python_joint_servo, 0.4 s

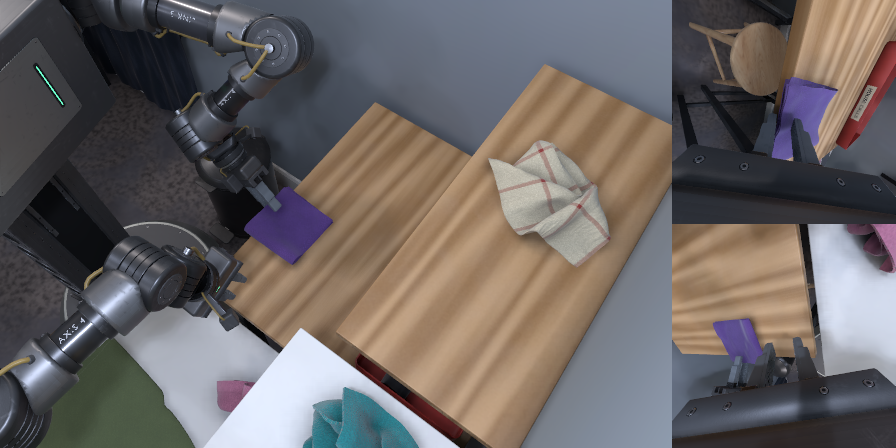R joints 88 20 -91 105 -68 -4 5, 504 -32 908, 7 36 -93, -19 -91 -37, 26. L joints 89 10 -140 136 -81 -73 128, 443 189 813, 66 -12 -74, 73 -15 67, 22. Torso joints 705. Base. Camera 858 -269 1842, -23 41 -88, 90 44 -3
right.servo_j([1.541, 0.356, -1.583, 1.828, -1.182, -0.066, 0.083])
right.gripper.move(0.026)
left.servo_j([1.562, 0.181, -2.436, 2.366, -1.407, -1.270, 2.226])
left.gripper.move(0.022)
torso.move(0.705)
base.move(0.000, 0.000, 0.000)

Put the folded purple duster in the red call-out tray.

left.servo_j([1.561, 0.183, -2.433, 2.365, -1.406, -1.268, 2.222])
left.gripper.move(0.014)
